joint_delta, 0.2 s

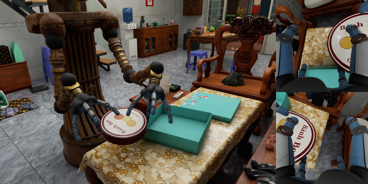R joints 44 16 -26 122 21 -88 108, 729 -398 220, 74 4 -67, -26 -90 -35, 195, tips 0 -110 179, 109 0 179, 0 109 179, -111 0 179. L joints -17 46 -4 71 30 -81 71, 870 -177 222, 32 -61 -72, -74 -64 21, 195, tips 0 110 179, 110 0 179, 0 -110 179, -111 0 179. Torso joints 107. Camera 1457 -853 714, -65 66 -37, 72 69 -4

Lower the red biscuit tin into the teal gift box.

R451507485490472523559500t500500500i500500500m500500500r507481500 L525492520514508487508500t500500500r508518501
